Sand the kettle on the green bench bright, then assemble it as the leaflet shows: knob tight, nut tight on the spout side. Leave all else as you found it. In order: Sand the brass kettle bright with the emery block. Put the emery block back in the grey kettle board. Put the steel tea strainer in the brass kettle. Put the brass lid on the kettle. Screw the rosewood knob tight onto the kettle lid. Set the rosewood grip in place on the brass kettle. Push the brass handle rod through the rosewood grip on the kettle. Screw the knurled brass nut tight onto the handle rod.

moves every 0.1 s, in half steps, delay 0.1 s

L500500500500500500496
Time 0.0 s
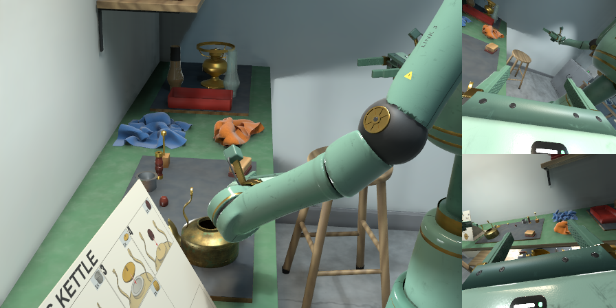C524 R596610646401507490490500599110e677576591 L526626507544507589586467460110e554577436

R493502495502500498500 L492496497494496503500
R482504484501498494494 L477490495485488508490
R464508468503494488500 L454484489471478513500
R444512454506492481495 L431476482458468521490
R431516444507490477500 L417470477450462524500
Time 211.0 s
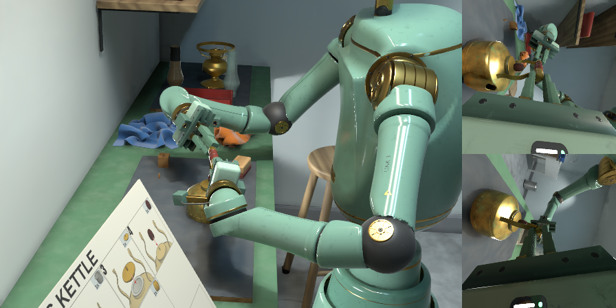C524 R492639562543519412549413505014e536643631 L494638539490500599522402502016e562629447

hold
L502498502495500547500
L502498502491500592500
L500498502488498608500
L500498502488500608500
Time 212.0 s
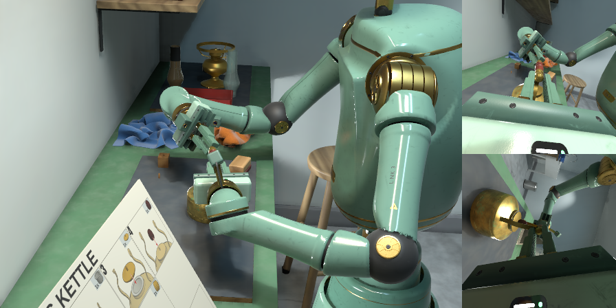C524 R492639562543519412549413505014e536643631 L494638539489500599597520510017e566639454

L502498502488500608500
L500500502488500608500
L500500502488498602500
L500500502493500563500
L500498502499500522500
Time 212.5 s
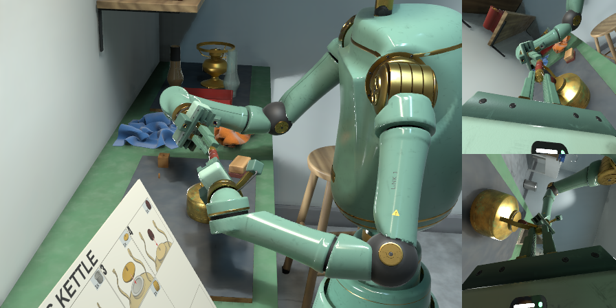C524 R492639562543519412549413505014e536643631 L495638539489500599547588505017e568643458

hold
hold
L502498500500500500515
L502498500500500500507
hold
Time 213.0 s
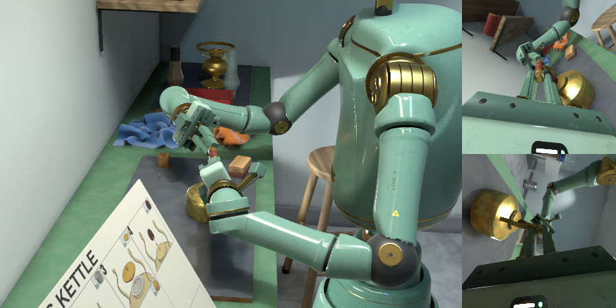C524 R492639562543519412549413505014e536643631 L495638539489500599545589505023e568643458

hold
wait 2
L501500494
L502500486501500492505
L502500484505500455500
L503498490510500414500
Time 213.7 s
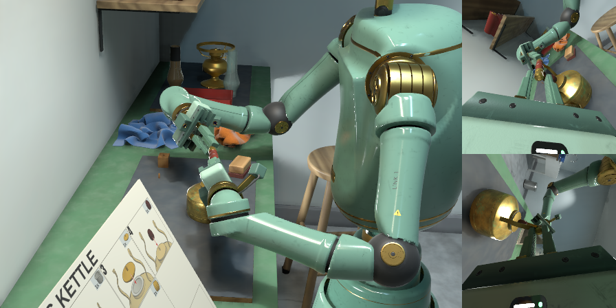C524 R492639562543519412549413505014e536643631 L495638537489500599551586506029e569643458

L501498494512500394497
L502498498513500390500
L500500500513500390500
L502500500514500392500
L502498500512500392500
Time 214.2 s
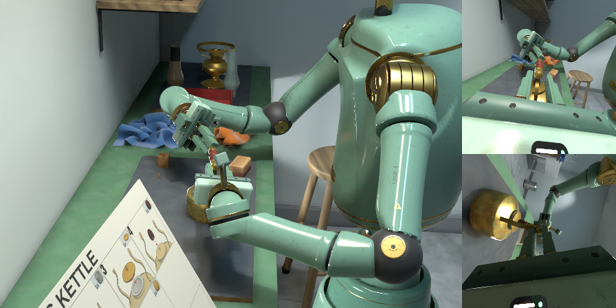C524 R492639562543519412549413505014e536643631 L495638536489500599599493511026e567636452

L502498500512500392500
L500500500511500390500
L500500500513500390500e486468480
L502498500514500392500
L502498502510500398500
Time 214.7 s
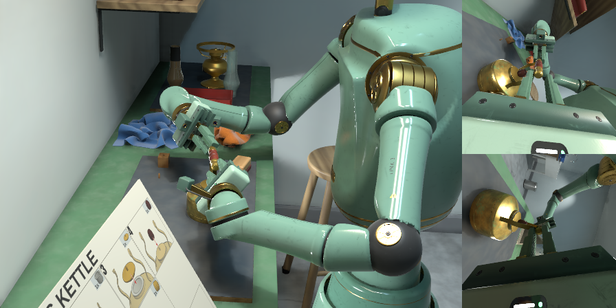C524 R492639562543519412549413505014e536643631 L495638536489500599544410504026e564628446

L501500508507500437500
L500500514
L498498516500500498500
L499498512500500500474
L501500506
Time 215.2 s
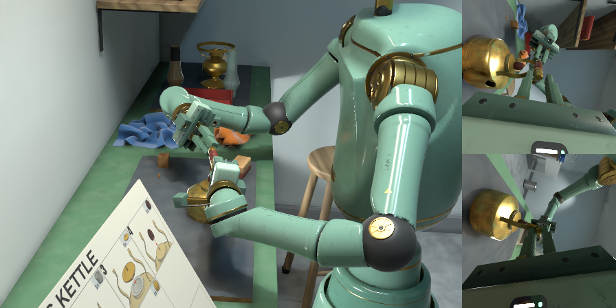C524 R492639562543519412549413505014e536643631 L494638539489500599517401502018e561628447

hold
hold
hold
hold
L500498502493500545500
L500498502488500590500
